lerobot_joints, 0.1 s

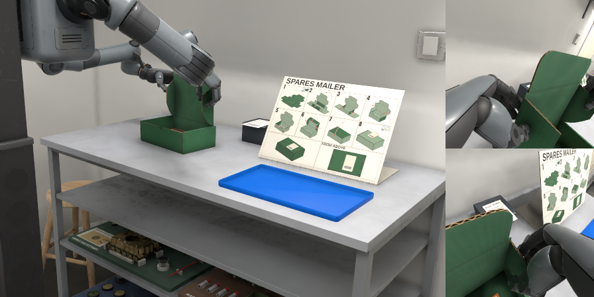R joints 39 37 -54 103 26 -92 130, 603 -103 981, 17 38 -91, 46 -85 -27, 22, tips 17 28 124, 26 69 125, 6 66 125, -14 65 121. L joints 32 23 -9 67 87 -65 -9, 652 110 977, -25 -77 -58, -92 38 -10, 16, tips 16 -33 121, 25 -65 123, 6 -67 123, -15 -70 121. Torso joints 773. Base. Camera -716 -1286 1307, 74 62 -28, 65 -76 2
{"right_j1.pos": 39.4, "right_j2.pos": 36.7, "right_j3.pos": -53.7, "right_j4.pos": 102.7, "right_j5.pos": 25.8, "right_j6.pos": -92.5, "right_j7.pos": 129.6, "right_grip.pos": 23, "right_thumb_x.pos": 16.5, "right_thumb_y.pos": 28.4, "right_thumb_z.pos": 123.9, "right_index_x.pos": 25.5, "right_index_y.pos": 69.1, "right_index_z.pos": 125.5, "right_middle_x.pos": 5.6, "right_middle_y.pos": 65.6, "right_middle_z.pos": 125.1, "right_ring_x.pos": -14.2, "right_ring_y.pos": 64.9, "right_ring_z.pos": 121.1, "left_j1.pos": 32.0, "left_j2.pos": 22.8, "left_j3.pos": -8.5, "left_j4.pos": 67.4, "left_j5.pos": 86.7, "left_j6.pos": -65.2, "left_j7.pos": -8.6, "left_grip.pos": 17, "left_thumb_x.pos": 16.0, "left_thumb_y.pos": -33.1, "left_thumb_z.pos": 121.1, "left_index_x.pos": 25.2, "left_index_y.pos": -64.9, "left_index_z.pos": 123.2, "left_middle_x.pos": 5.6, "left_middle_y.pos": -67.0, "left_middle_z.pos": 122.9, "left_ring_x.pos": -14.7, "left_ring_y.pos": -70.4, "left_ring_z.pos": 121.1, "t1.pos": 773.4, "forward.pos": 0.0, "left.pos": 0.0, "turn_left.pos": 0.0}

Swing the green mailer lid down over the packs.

{"right_j1.pos": 39.3, "right_j2.pos": 36.6, "right_j3.pos": -53.8, "right_j4.pos": 102.7, "right_j5.pos": 25.7, "right_j6.pos": -92.2, "right_j7.pos": 129.5, "right_grip.pos": 20, "right_thumb_x.pos": 16.5, "right_thumb_y.pos": 28.7, "right_thumb_z.pos": 123.9, "right_index_x.pos": 25.5, "right_index_y.pos": 64.1, "right_index_z.pos": 125.5, "right_middle_x.pos": 5.6, "right_middle_y.pos": 65.1, "right_middle_z.pos": 125.1, "right_ring_x.pos": -14.3, "right_ring_y.pos": 64.8, "right_ring_z.pos": 121.1, "left_j1.pos": 28.2, "left_j2.pos": 21.8, "left_j3.pos": -8.4, "left_j4.pos": 72.7, "left_j5.pos": 84.5, "left_j6.pos": -60.6, "left_j7.pos": -4.1, "left_grip.pos": 0, "left_thumb_x.pos": 18.0, "left_thumb_y.pos": -43.1, "left_thumb_z.pos": 119.1, "left_index_x.pos": 24.3, "left_index_y.pos": -57.5, "left_index_z.pos": 121.7, "left_middle_x.pos": 5.6, "left_middle_y.pos": -65.0, "left_middle_z.pos": 122.9, "left_ring_x.pos": -13.7, "left_ring_y.pos": -65.2, "left_ring_z.pos": 121.1, "t1.pos": 773.4, "forward.pos": 0.0, "left.pos": 0.0, "turn_left.pos": 0.0}
